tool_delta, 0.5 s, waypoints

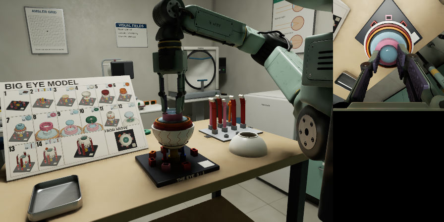R 11 101 581, 0 100 0, 94 0 -35, 33. Base. Camera 282, -1 20 98, 100 4 0

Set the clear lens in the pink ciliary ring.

R500500503500500500513 B500500500
